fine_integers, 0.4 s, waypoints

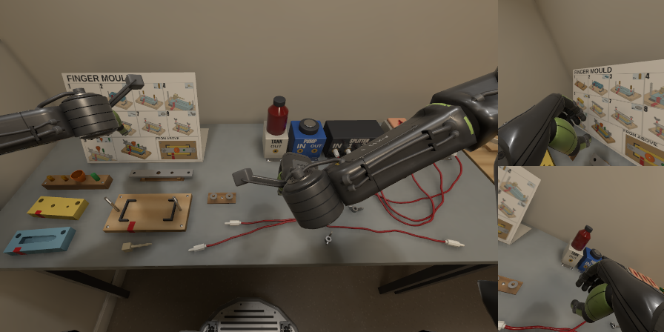R 392 -80 162, 21 7 -97, 96 -23 19, 24, tips 15 27 124, 21 67 125, 4 67 125, -12 67 121, -27 69 109. L 533 351 220, 41 5 -91, -54 -79 -29, 25, tips 15 -27 125, 21 -66 125, 4 -67 125, -12 -67 122, -28 -69 109. Base. Head 0 50. Camera 100 1 575, 64 0 -77, 0 -100 0
39177,-8031,16237,23772,19029,3225,2433,1471,2728,12415,2131,6670,12517,401,6652,12515,-1226,6666,12137,-2718,6915,10947,53270,35054,21992,-27550,9128,-5655,2458,1499,-2699,12456,2128,-6625,12495,444,-6689,12487,-1240,-6708,12163,-2800,-6882,10939,0,0,0,1,8714

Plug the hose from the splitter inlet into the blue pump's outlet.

32816,4650,13552,21592,22876,1792,2478,1465,2716,12416,2140,6731,12554,398,6716,12535,-1224,6671,12134,-2714,6931,10949,53966,36828,22035,-26713,9698,-6029,2465,1493,-2702,12459,2116,-6686,12503,447,-6683,12490,-1245,-6725,12168,-2796,-6899,10941,1,-6,1,2,8711
